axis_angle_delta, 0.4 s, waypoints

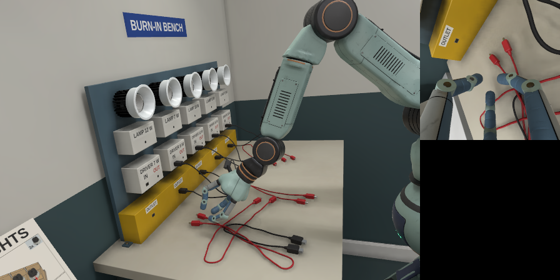R 541 212 863, 70 15 -70, -68 -14 -72, 29, tips 0 -23 147, 19 11 147, -19 12 146. Base. Camera 180 926 1298, 41 -87 -27, -91 -39 -13

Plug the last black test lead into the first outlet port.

position: 2.1 -0.2 -0.3; rotation: 0.00 0.00 -1.00 3.0; thumb: 0.0 0.0 0.0; index: 0.1 0.1 0.0; middle: 0.0 0.0 0.0
